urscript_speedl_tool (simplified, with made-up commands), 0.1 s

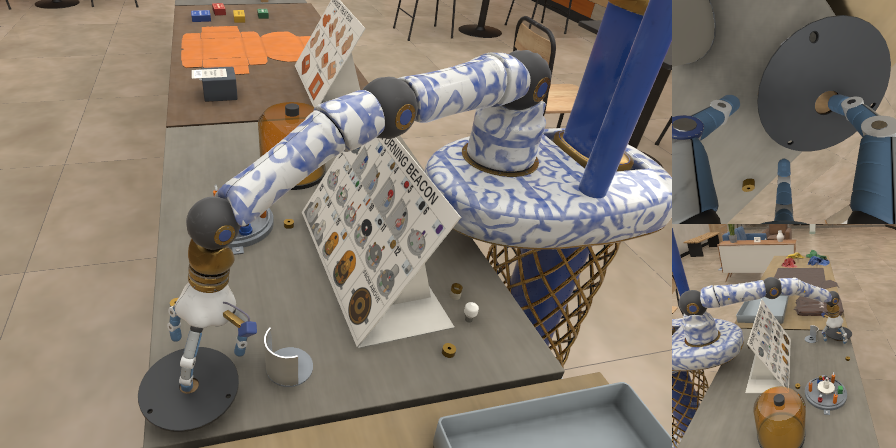R -195 683 541, -16 98 -14, -91 -20 -37, 110, tips 0 -63 147, 54 31 147, -54 32 146. Base. Camera 722, 2 60 80, 100 -4 0

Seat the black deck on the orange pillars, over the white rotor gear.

speedl(in_tool([-0.010, -0.002, 0.009, 0.00, 0.00, 0.00]), a=5)
rq_move(57)
set_thumb([0.000, 0.000, 0.000])
set_index([0.000, 0.000, 0.000])
set_middle([0.000, 0.000, 0.000])
set_base([0.000, 0.000, 0.00])
